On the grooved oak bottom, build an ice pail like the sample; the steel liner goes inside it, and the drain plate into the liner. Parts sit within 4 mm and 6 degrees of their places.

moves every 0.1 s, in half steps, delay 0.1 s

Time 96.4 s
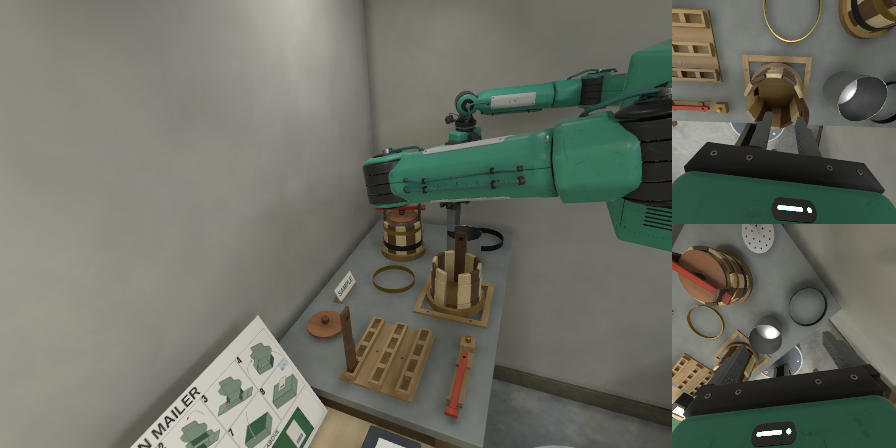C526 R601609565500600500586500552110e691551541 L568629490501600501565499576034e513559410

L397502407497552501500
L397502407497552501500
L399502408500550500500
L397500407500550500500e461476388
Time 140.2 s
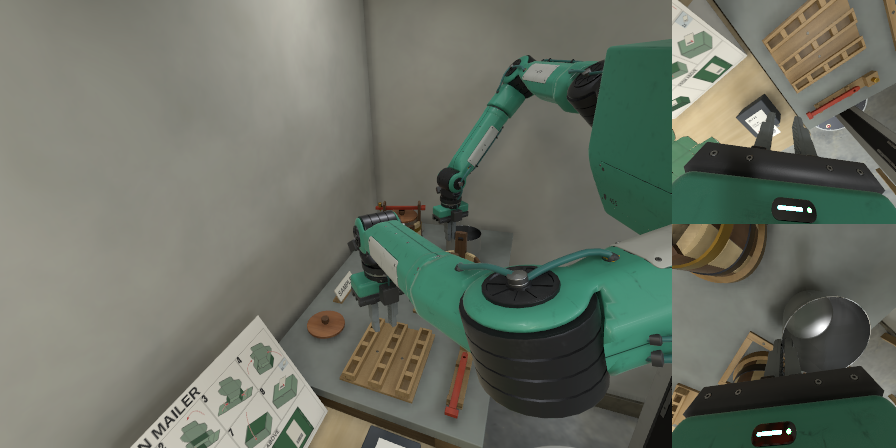C526 R582662532500600499595500532004e640537549 L511631399500600500595500531026e537558310

R500470496
R499438493
R497402485
R492376471
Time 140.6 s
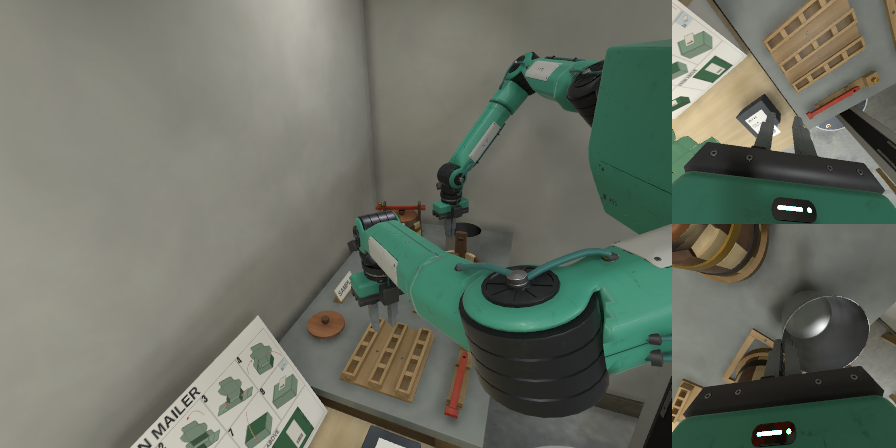C526 R581656532500600499595500532004e644533549 L511631399500600500595500531026e537558310

R490368463e550474490
R487370460
R483374458
R482374455
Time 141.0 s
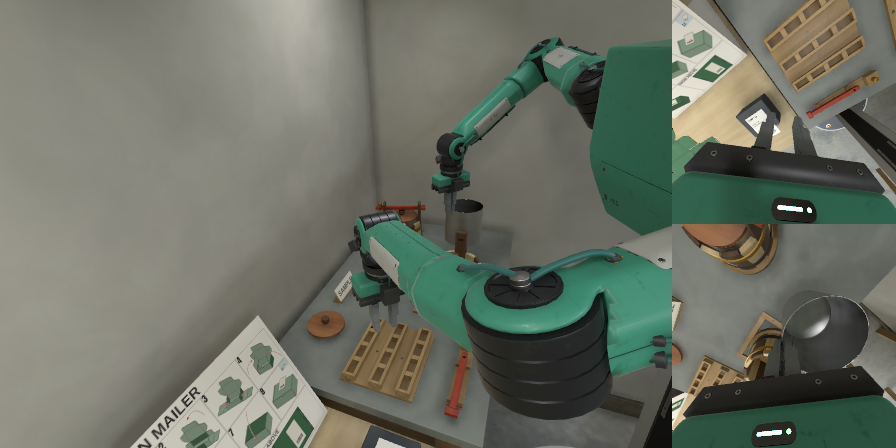C526 R578629524500600500595500533004e655526547 L511631398500600500595500531026e537558310

R475390438
R468410418
R458442398
R451470385498502499500
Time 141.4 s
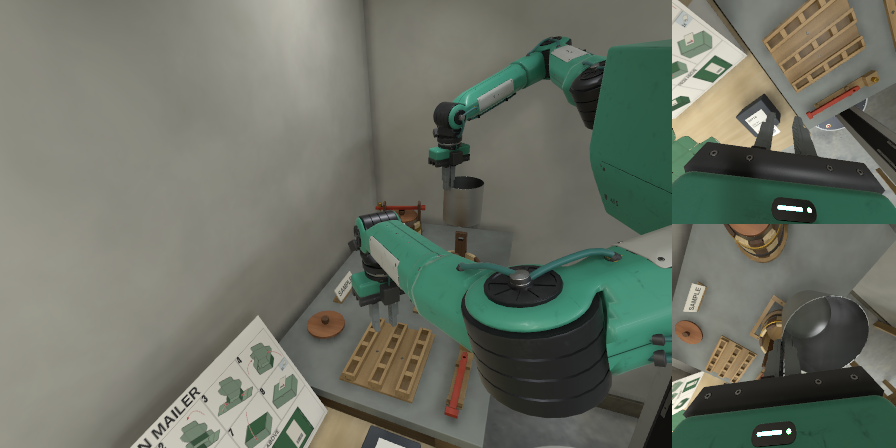C526 R573605511500600500595500533004e656526547 L511631399500600500595500531026e537558310

R449486380
R454494387
R473514426
R492532467
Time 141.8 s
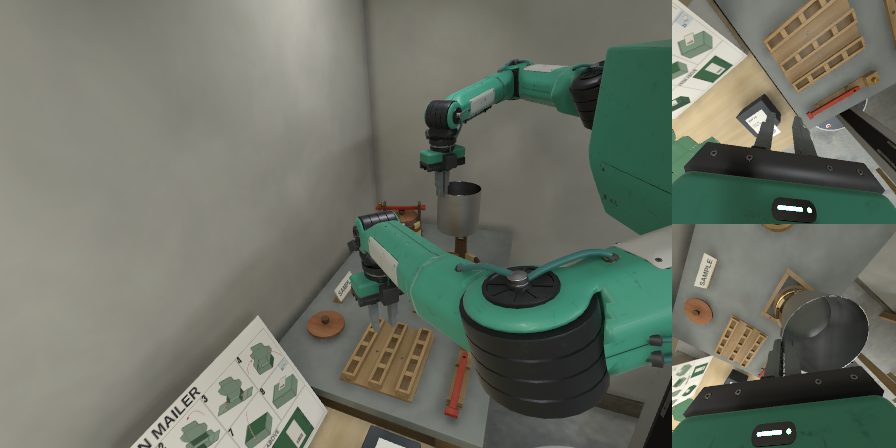C526 R562601486501600499595500532004e631540549 L511631399500600500595500531026e537558310

R505526491
hold
R503498499
hold
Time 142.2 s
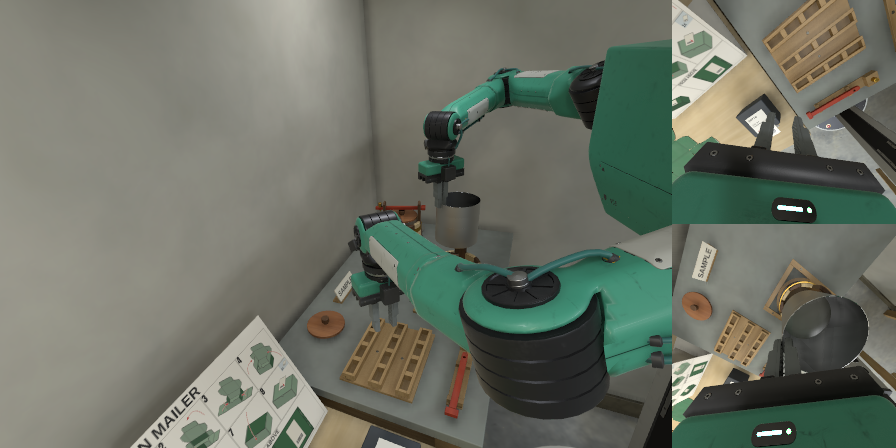C526 R561607483500600499595500532004e626543549 L511631399499600500595500531026e537558310

hold
hold
R505504498503500495500
R509510500504500493500
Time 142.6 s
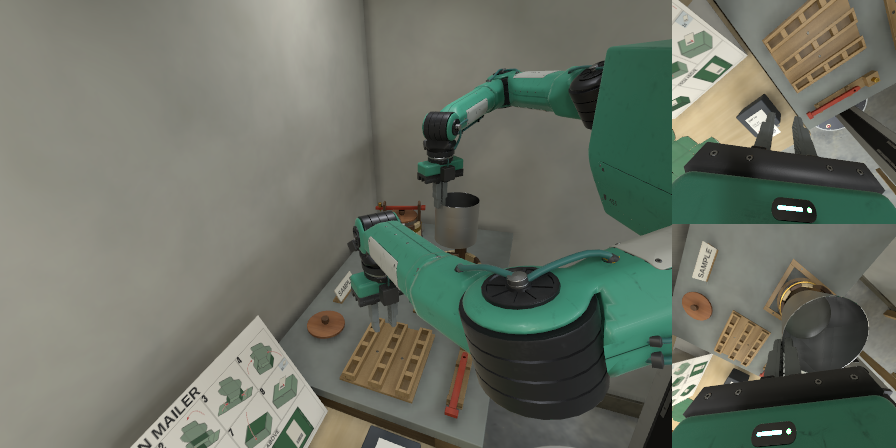C526 R560607482500600499595500532004e626543549 L511631398500600500595500531026e537558310

R507516499
R503520499
R503532499e489502499
R504546497501500498500
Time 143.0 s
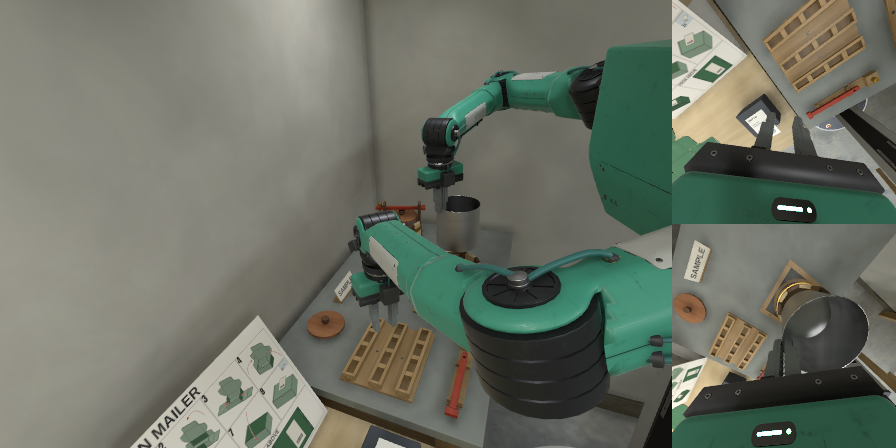C526 R561611483503600500595497532004e624545548 L511631399500600500595500531026e537558310

R502554496
R504556497
R504542497
R504526497
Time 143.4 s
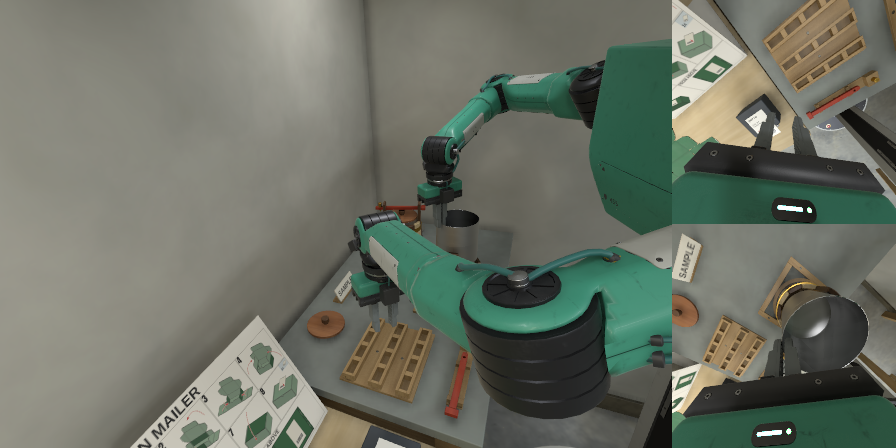C526 R561623483503600500595497532004e622547548 L511631398500600500595500531026e537558310

R504522497
R504526497
R503540499
R503556499
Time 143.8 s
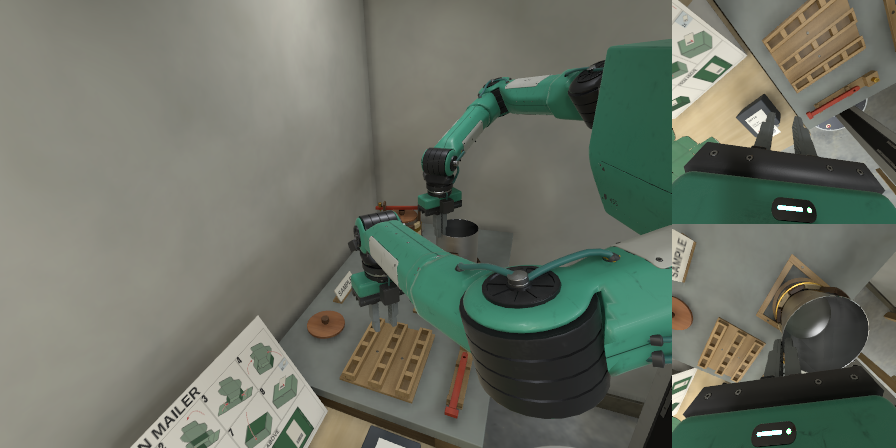C526 R561630483503600500595497532004e621549547 L511631399500600500595500531026e537558310

R503570499
R502576496
R504568497
R504552497
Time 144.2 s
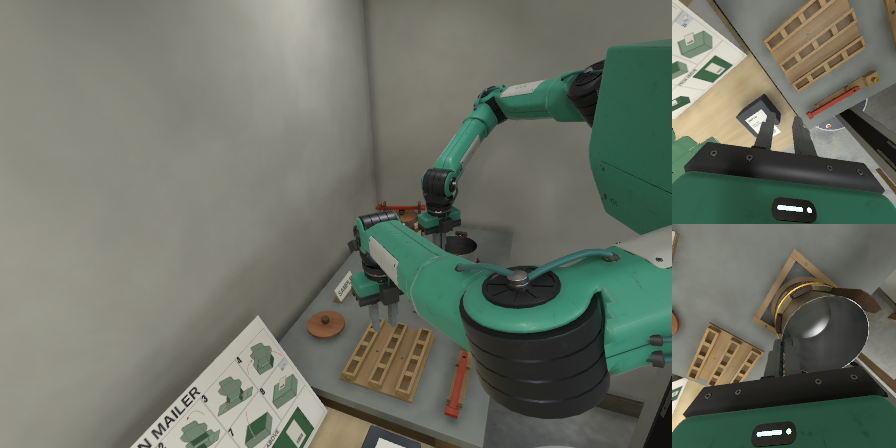C526 R561646483503600500595497532004e617555546 L511631399500600500595500531026e537558310

R504534497
R504518497
R504506497
hold
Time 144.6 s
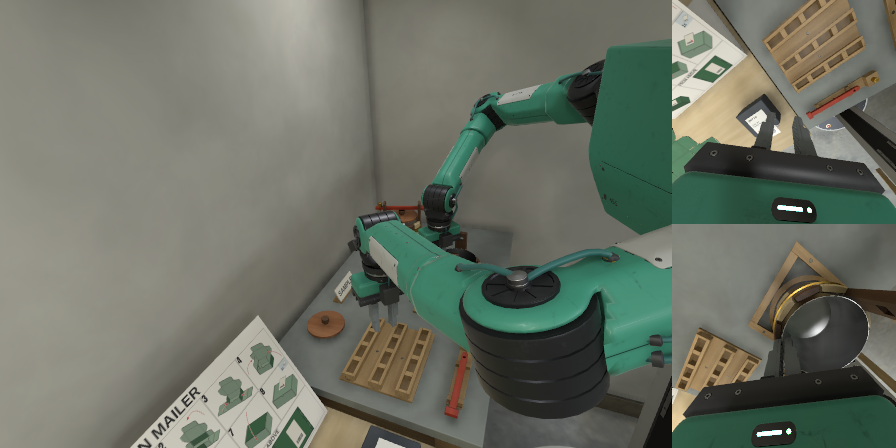C526 R561656483503600500595497532004e615559544 L511631399500600500595500531026e537558310

hold
hold
R501496498500500500510
hold
hold
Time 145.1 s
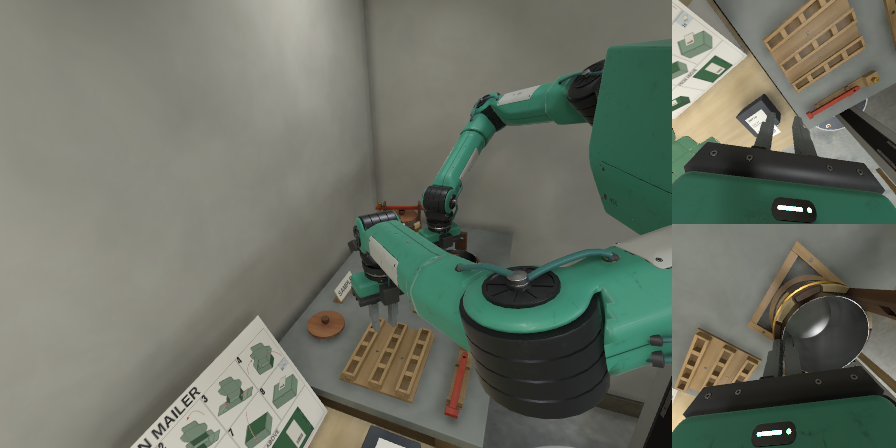C526 R561656483503600500595497532014e615560544 L511631399500600500595500531026e537558310

hold
R503494499
R502470501
R503444508502498501503
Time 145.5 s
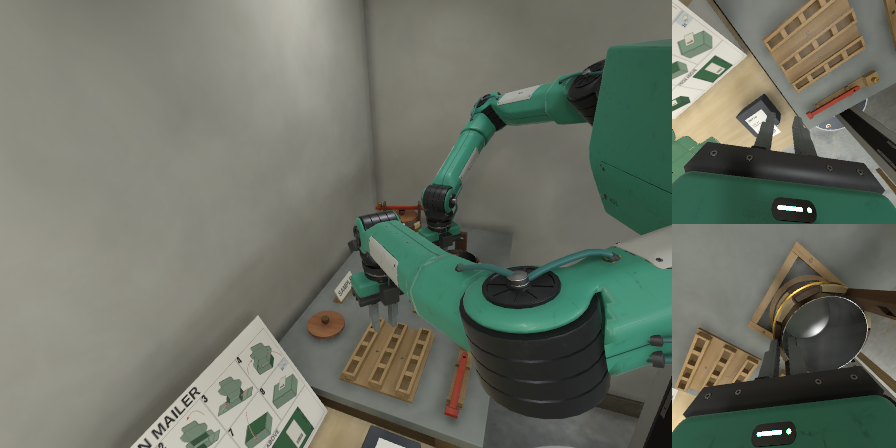C526 R561655483504600500595497532014e615559544 L511631399500600500595500531026e537558310

R504428540504496502500
R505426579504496502506
R507442609504494502500
R506460624505492503500
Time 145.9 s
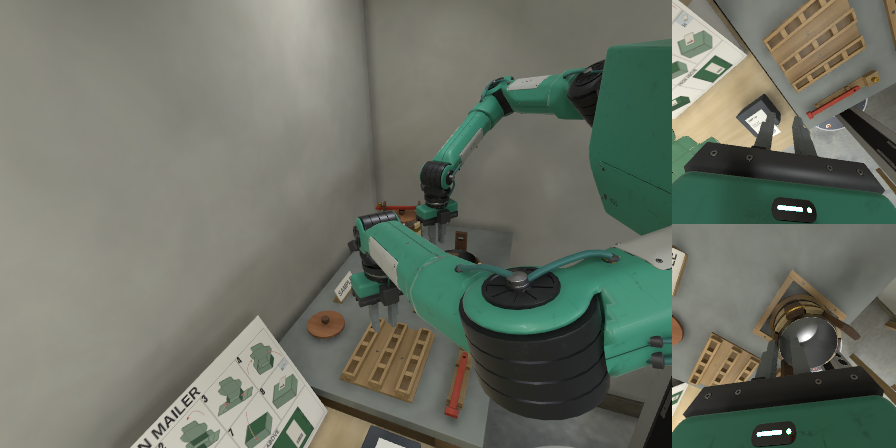C526 R561640495502600502594497534020e624549548 L511631398500600500595500531026e537558310

R506470629506492501500
R503472630506492501506
R504470628507492504500
R505472626507492504500
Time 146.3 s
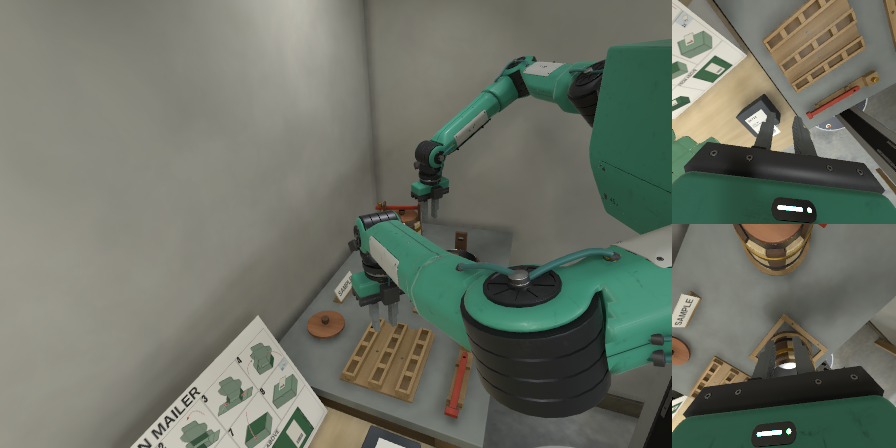C526 R561634525500600506592498540026e638536549 L511631399500600500595500531026e537558310

R506480629505492503500e532482498
R505490631504492505505
R504496628506492505500
R507500632507492504504
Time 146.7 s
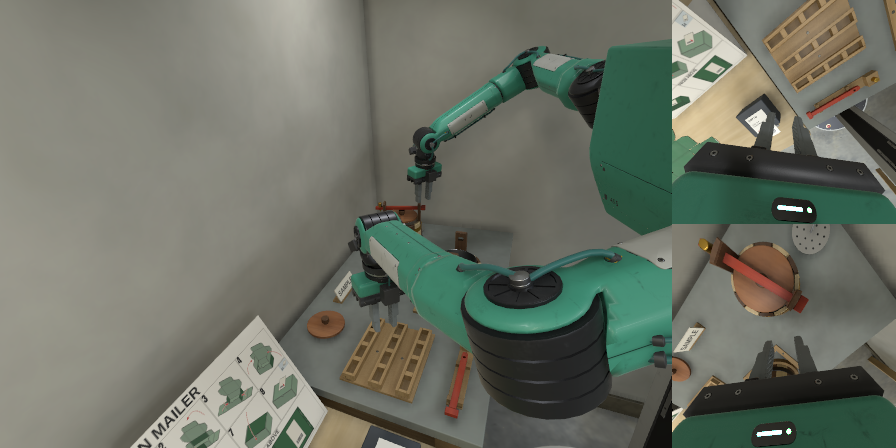C526 R562631554496599509589499546031e646531549 L511631398500600500595500531026e537558310

R504502632507492504500
R504502628507492504500
R504502628507492504500
R504508623505492503504
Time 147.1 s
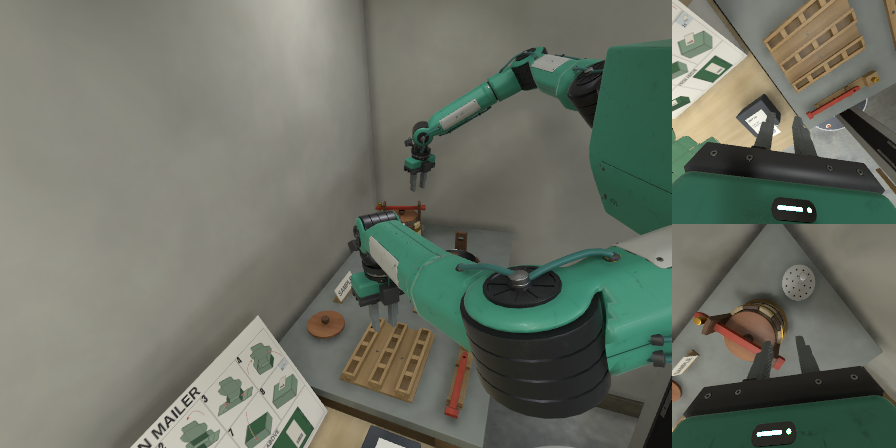C526 R563632584493599514586499551035e645531549 L511631399500600500595500531026e537558310

R504538607504494505500
R504574585504494505500
R502602562
R501610543
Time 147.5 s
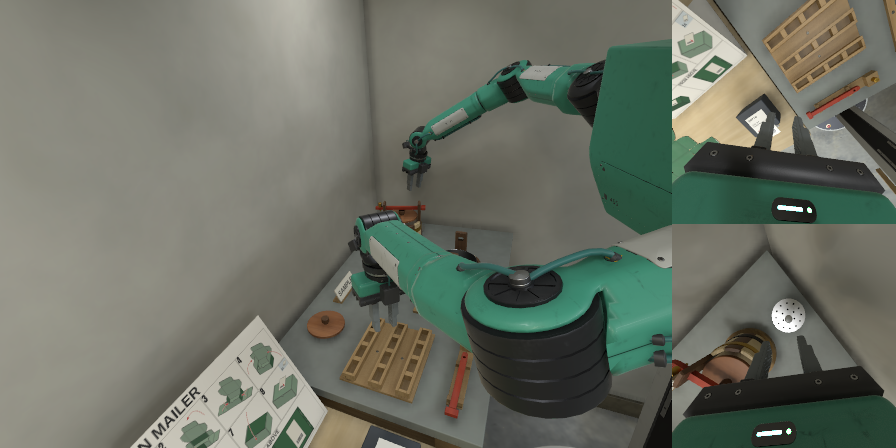C526 R563643606489598516584500555039e636539549 L511631399500600500595500531026e537558310

R501594521503498499500
R503562504
R505530496502500501500e471526494
R503510495
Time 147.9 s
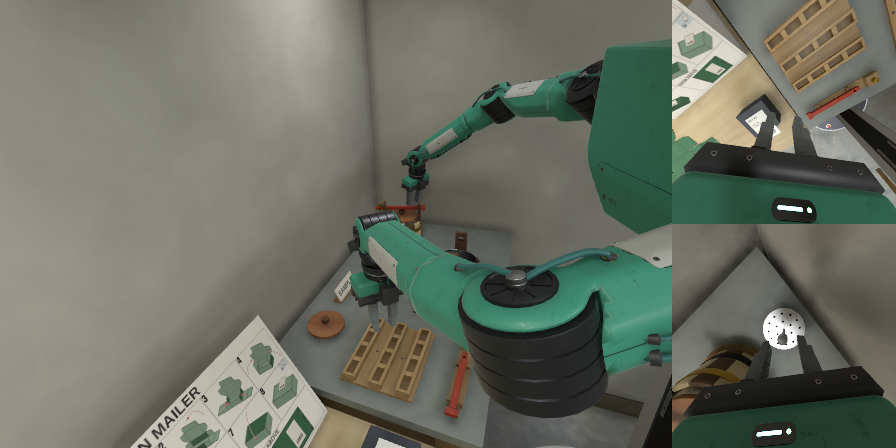C526 R563661612489598516583500556039e624553547 L511631399500600500595500531026e537558310

hold
hold
hold
hold
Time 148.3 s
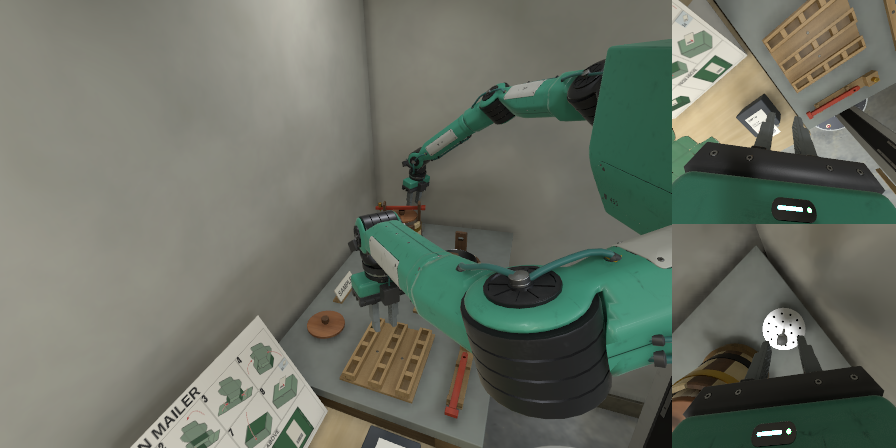C526 R563662612489598517583500555039e623554547 L511631398500600500595500531026e537558310

R500514496
R500532496
R499540497501500503500
R498534499501500503461
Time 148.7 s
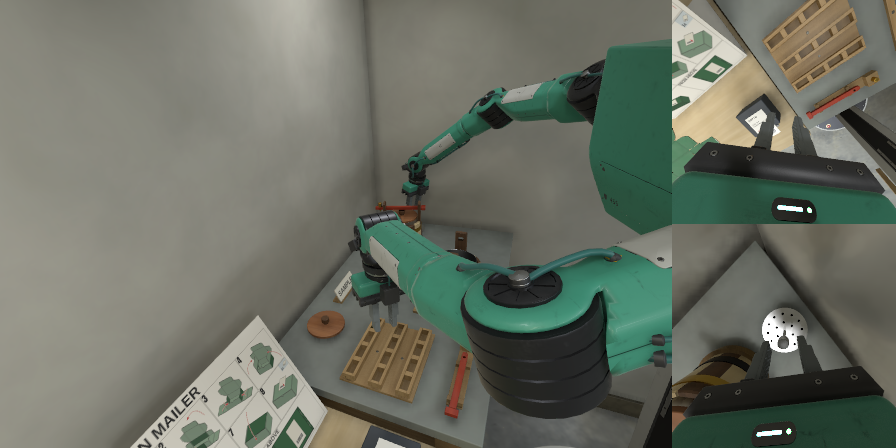C526 R563667611489598517583500555039e620557546 L511631398500600500595500531026e537558310

R501518498
R502502496
hold
R503490495
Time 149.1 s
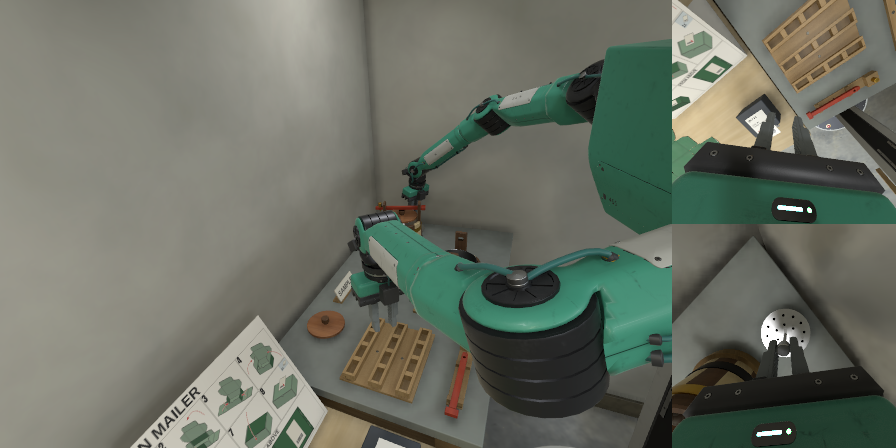C526 R562671612488598517583501555017e618561545 L511631399500600500595500531026e537558310

R502468496
R503438499
R502404496
R502380496
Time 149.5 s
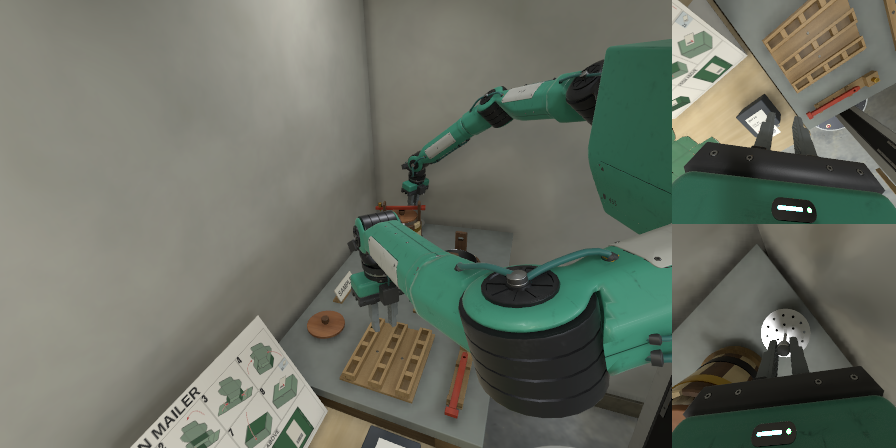C526 R562662612488598517583500555017e621556546 L511631399500600500595500531026e537558310

R504368497
R504368497
R502366496
R502370492
